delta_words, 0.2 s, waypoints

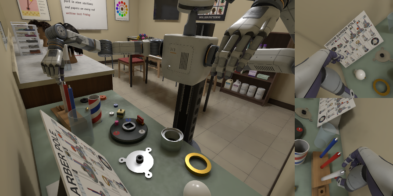R -394 253 673, 0 100 0, 16 0 -99, 17, tips 15 25 124, 15 70 126, 6 44 74, -10 40 66, -22 39 60. L 206 88 367, 0 100 0, 80 0 60, 96, tips 15 12 123, 21 -106 124, 4 -106 125, -13 -107 122, -28 -104 102. Base. Camera 470, 2 44 90, 100 -5 0

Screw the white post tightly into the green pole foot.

R down 8 tipaway 0 close 1t500500500i500500500m500500500r500500500l500500500 L up 1
